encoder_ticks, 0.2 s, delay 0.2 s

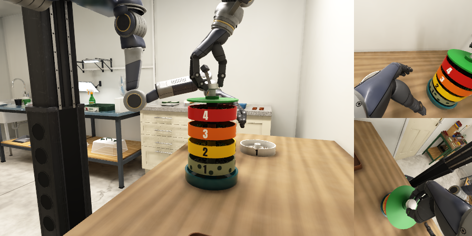R joints 0 90 -92 58 105 -109 -144, 471 0 264, 20 9 -98, -89 -39 -22, 23, tips 15 27 124, 21 66 125, 3 65 125, -12 61 122, -28 64 109. L joints 1 6 24 96 49 -79 -9, 474 172 140, 0 -71 -71, -100 0 0, 96, tips 15 12 123, 21 -106 124, 4 -106 125, -13 -107 122, -28 -104 102. Torso joints 726. Base. Camera 605 -563 268, -38 91 -16, 92 38 -1
2042,3075,1007,2704,3248,812,415,23,15,27,124,21,66,125,3,65,125,-12,61,122,-28,64,109,2056,2121,2327,3138,2605,1144,1941,96,15,12,123,21,-106,124,4,-106,125,-13,-107,122,-28,-104,102,726,0,0,2048

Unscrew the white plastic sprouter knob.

2043,3075,1007,2709,3246,817,439,23,15,26,124,21,67,125,3,66,125,-12,63,122,-28,66,109,2056,2121,2327,3139,2605,1144,1942,96,15,12,123,21,-106,124,4,-106,125,-13,-107,122,-28,-104,102,726,0,0,2048
